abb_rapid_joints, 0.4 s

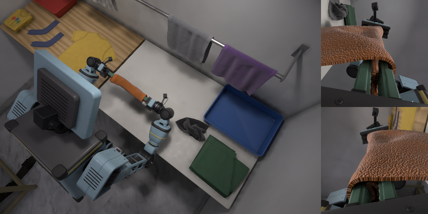R joints 44 10 -6 101 99 -82 -164, 476 -64 245, 0 100 1, 26 1 -97, 12. L joints 44 12 4 99 101 -92 -164, 478 130 244, 1 -100 -1, -26 -1 97, 11. Torso joints 447. Base. Camera 213 -483 1267, 25 25 -94, 61 -79 -5
T_ROB_R: MoveAbsJ [43.9,10.2,-5.9,100.6,99.4,-82.4,-163.7], vmax, fine, tool0;
T_ROB_R: g_MoveTo 12.1;
T_ROB_L: MoveAbsJ [43.5,11.6,4.0,98.9,101.5,-91.8,-164.0], vmax, fine, tool0;
T_ROB_L: g_MoveTo 10.7;
Set_torso [446.7];
Set_base [0.0,0.0,0.0];

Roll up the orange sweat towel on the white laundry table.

T_ROB_R: MoveAbsJ [37.7,10.6,-5.6,103.1,99.5,-82.1,-164.5], vmax, fine, tool0;
T_ROB_R: g_MoveTo 8.7;
T_ROB_L: MoveAbsJ [37.5,11.6,4.5,101.1,101.8,-92.0,-164.8], vmax, fine, tool0;
T_ROB_L: g_MoveTo 8.0;
